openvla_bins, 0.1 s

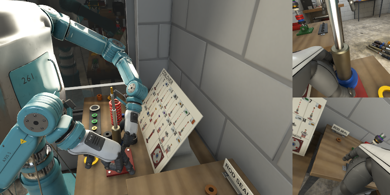R -94 183 492, 2 78 62, 99 8 -14, 72, tips 15 -12 123, 16 105 124, 6 44 74. L -106 180 729, -49 83 26, -37 -47 80, 36, tips 15 -12 124, 15 -81 125, 6 -44 73. Base. Camera 1329, 0 -86 -51

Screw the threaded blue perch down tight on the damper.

128 128 128 128 128 128 190 128 128 128 128 128 128 128 128 128 128 128 128 128 130 129 52 128 124 127 128 132 127 128 128 128 128 128 128
